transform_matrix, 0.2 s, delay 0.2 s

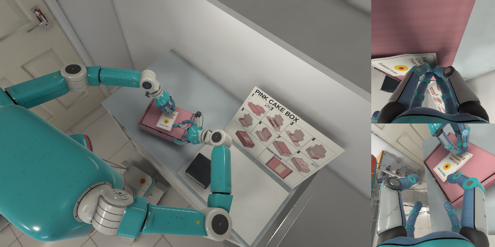R 410 -255 1017, -6 84 -54, 9 -53 -84, 69, tips 0 -41 123, 41 0 123, 0 41 123, -41 0 123. L 509 -135 938, 3 -48 -88, 67 66 -34, 0, tips 0 4 124, 6 0 124, 0 -6 123, -7 0 124. Base. Camera 115 -464 1886, 36 22 -91, 53 -85 0
right matrix: 0.995 0.087 -0.057 0.410 0.095 -0.532 0.841 -0.255 0.043 -0.842 -0.538 1.017; gripper: 0.069; thumb: 0.000 -0.041 0.123; index: 0.041 0.000 0.123; middle: 0.000 0.041 0.123; ring: -0.041 0.000 0.123
left matrix: -0.744 0.668 0.033 0.509 0.573 0.662 -0.482 -0.135 -0.344 -0.339 -0.875 0.938; gripper: 0.000; thumb: 0.000 0.004 0.124; index: 0.006 0.000 0.124; middle: 0.000 -0.006 0.123; ring: -0.007 0.000 0.124
base: 0.000 0.000 0.000

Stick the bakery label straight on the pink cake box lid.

right matrix: 0.994 0.087 -0.059 0.425 0.097 -0.531 0.842 -0.303 0.041 -0.843 -0.537 1.040; gripper: 0.070; index: 0.042 0.000 0.123; middle: 0.000 0.042 0.123
left matrix: -0.740 0.672 0.033 0.511 0.581 0.663 -0.472 -0.133 -0.339 -0.331 -0.881 0.928; thumb: 0.000 -0.012 0.114; index: -0.018 0.000 0.108; middle: 0.000 0.014 0.110; ring: 0.014 0.000 0.109
